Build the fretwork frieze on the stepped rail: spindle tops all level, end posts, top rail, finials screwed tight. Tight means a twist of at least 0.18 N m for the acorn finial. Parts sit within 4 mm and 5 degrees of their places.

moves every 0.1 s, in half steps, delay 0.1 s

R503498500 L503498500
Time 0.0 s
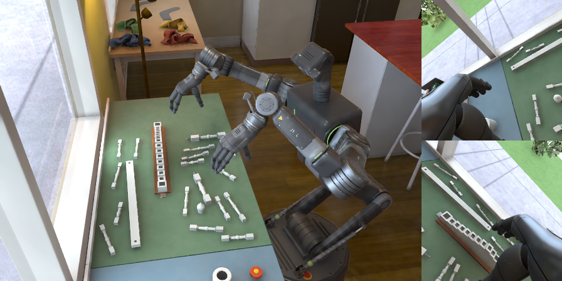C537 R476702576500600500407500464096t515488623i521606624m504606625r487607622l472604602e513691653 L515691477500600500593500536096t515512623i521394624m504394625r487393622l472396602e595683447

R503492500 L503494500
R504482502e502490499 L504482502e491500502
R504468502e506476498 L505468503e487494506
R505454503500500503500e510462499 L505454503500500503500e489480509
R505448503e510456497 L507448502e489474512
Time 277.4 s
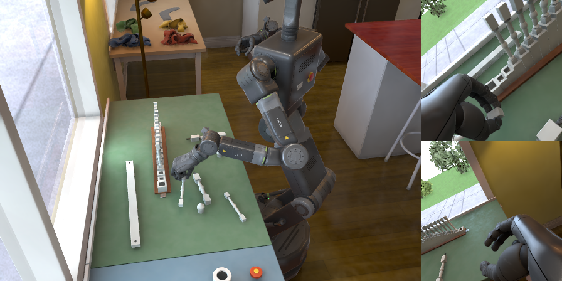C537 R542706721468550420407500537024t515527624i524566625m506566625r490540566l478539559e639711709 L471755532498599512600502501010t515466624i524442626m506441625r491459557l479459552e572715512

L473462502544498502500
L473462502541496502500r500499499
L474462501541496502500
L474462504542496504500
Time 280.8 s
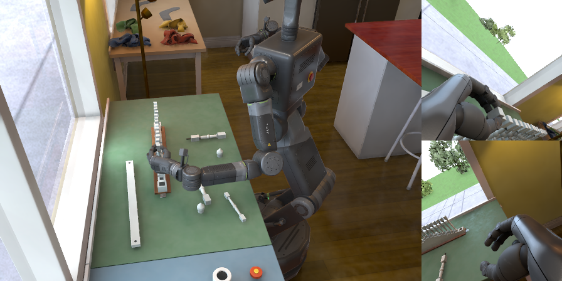C537 R542706721468550420407500537024t515527624i524566625m506566625r490540566l478539559e639711709 L447730545482505598598498518010t515466624i524442626m506441625r490458556l478459551e553733527

L498502501
hold
L498504501
L497508500
L499512498
L499514498
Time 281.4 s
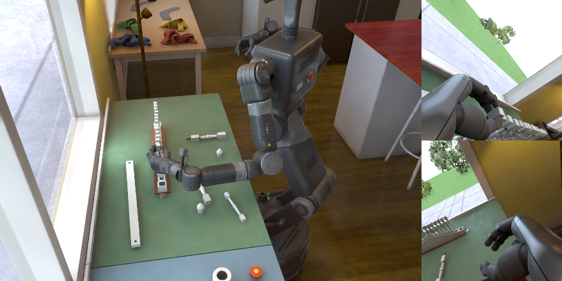C537 R542706721468550420407500537024t515527624i524566625m506566625r490540566l478539559e639711709 L447731545482505598598498518010t516466624i524442626m506441625r490458556l478459551e553733527

Lt501488497i498507498m500505498
L497508500t499500500i499500500m500501500
L497504500t499501500i500499500m500499500
Lt499501500i500499500m500498500
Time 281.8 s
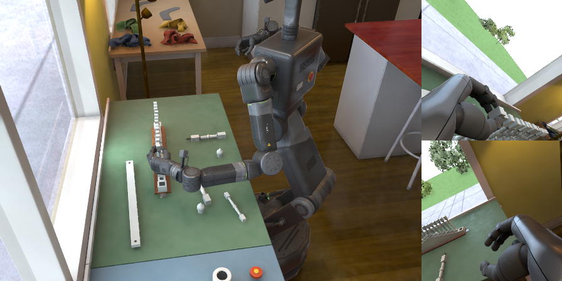C537 R542706721468550420407500537024t515527624i524566625m506566625r490540566l478539559e639711709 L447732544482505598598498518012t517467625i524441626m506440625r490458556l478459551e553734527

L500494500t499501500i500498500m500497500
L500488500t499502500i500497500m500497500
L498474501t499504500i500494500m500496500r500500503l500500502
L498460501t499503500i500496500r500501504l500501503
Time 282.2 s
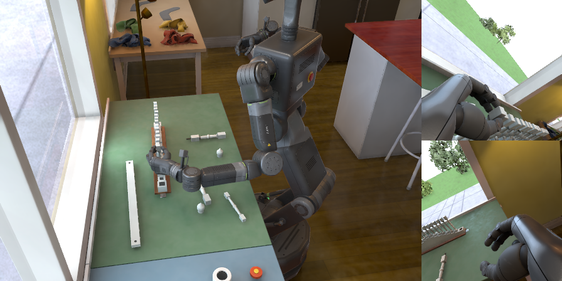C537 R542706721468550420407500537024t515527624i524566625m506566625r490540566l478539559e639711709 L447731544482505598598497518016t516469625i524438626m506438625r490458556l478459551e553733527

L498456501t499493499i500507499m500505500r500502509l501502508
L498464501t500493499i500507499m500505500
L500476503t500494500i500507500m500505500
L504484505t500497500i500505500m500505500
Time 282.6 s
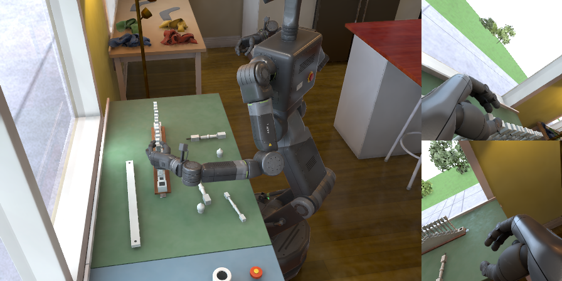C537 R542706721468550420407500537024t515527624i524566625m506566625r490540566l478539559e639711709 L447724545482505598598498518011t515466624i524441625m506439625r490460564l479461558e553732524

L507492505t500497500i500506500m500505500
L508498506t500496500i500506500m500505500
L507504505t500496500m500505500
L503510503t500496500m500505500
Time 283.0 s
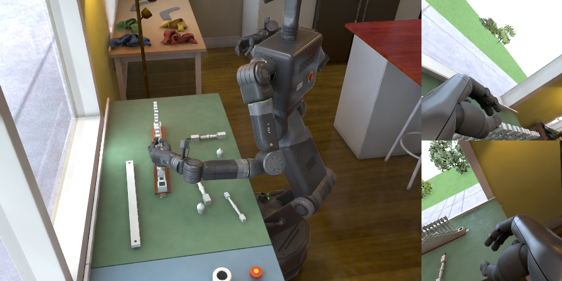C537 R542706721468550420407500537024t515527624i524566625m506566625r490540566l478539559e639711709 L449722545482505598598498518001t515462624i524447626m506445625r490460566l479461559e555731524

L500514500t500496500
L500518500t500495498i499503498m500503498
L500520500t501488496i498507497m500506497r500500498l500500498
L502528499t501486495i498507497m500506496r500500497
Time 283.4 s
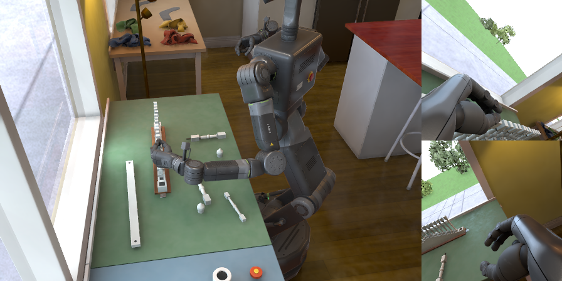C537 R542706721468550420407500537024t515527624i524566625m506566625r490540566l478539559e639711709 L449724545482505598598498518000t515459624i524450626m506449625r490460566l479461559e555732525

L502534499t500496499i499502499m500502499r500500497l501500497
L500536497t500498499r500500497
L499534498r500500497l500500498
Lr500499498l500499498
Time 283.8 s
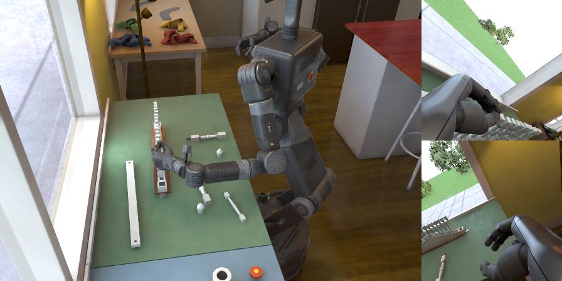C537 R543707721468550419407500537024t515527624i524566625m506566625r490540566l478539559e639711709 L450727545482504598598499518000t515458624i524450625m507449625r490460562l479461556e555733527

Ll500499499
hold
hold
L497502497t500499500i500501500m499502499r500500501l500500501
L497482497t500507500i501493501m499496499r500500502l500500502
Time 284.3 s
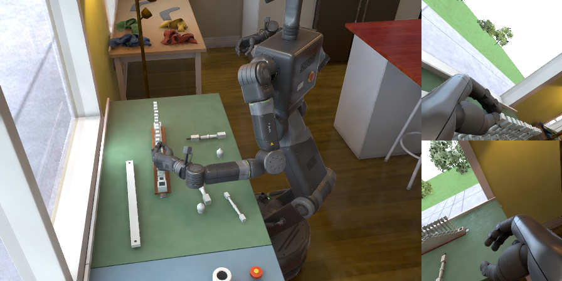C537 R543707721468550419407500537024t515527624i524566625m506566625r490540566l478539559e638711709 L450727545482503598598499518000t515458624i524450625m508447626r490459560l479460554e555733527

L498472488t500515500i501488500m499487499r500501505l500501504
L502468480t500517501i501480501m500484500r500501505l500501504
L506464464498502501500i499487500m499489501r500500502
L507456455498506501500t500505500m499495500r500500501
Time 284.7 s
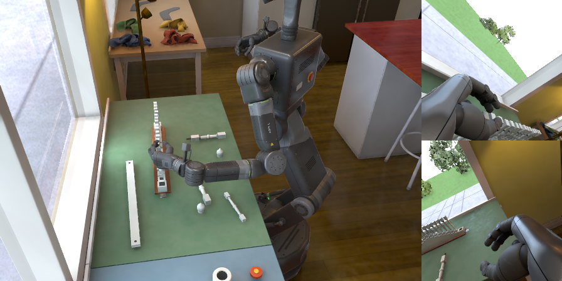C537 R542706721468550420407500537024t515527624i524566625m506566625r490540566l478539559e639711709 L450724543482505598598497518019t515471624i525437626m507436625r490460565l479461558e556732525

L502452453494516502500
L499456459488526505500
L496460467485534507500
L494462471484536506500
